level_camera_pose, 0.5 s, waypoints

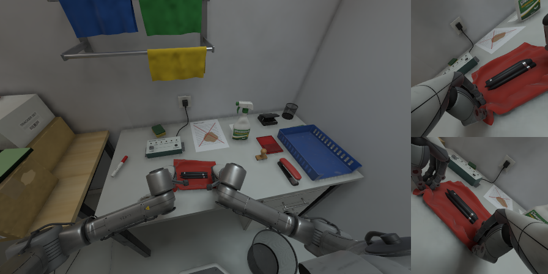R 55 662 379, 1 100 -4, -26 5 96, 4, tips 17 38 134, 25 61 135, 7 57 135, -11 57 132. L -155 661 378, 0 100 -1, 15 -1 -99, 7, tips 16 -38 134, 25 -60 136, 6 -62 135, -11 -61 132. Base. Head -11 43. Camera 1412, 0 68 73, 100 0 0
R514665345501600496474505596004t500500500i500500500m500500500r500500500 L461665344500600499515499401007t500500500i500500500m500500500r500500500 B500500500 E500500

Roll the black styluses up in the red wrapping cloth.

R514667345501600496474505596000t501509501i500490499m500494500r500494500 L461667344500600499515499401000t502492500i500510499m500510500r499509500
